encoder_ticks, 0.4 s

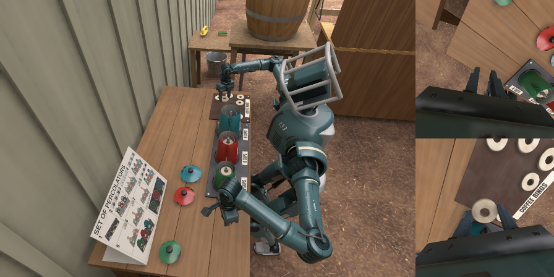R joints 101 83 -102 103 -89 88 -112, 396 -452 127, 0 0 -100, -75 -67 0, 54. L joints 120 91 -102 116 -82 107 -132, 331 429 223, 1 0 -100, 36 -93 0, 24. Torso joints 369. Base. Camera 347 860 1103, 8 -69 -72, -99 -12 0
3197,2994,884,3222,1032,3052,776,54,3417,3083,893,3371,1114,3261,543,24,369,0,0,2048

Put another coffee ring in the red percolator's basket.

3305,2882,870,3270,1108,3119,915,50,3417,3083,893,3370,1115,3262,543,24,369,0,0,2048
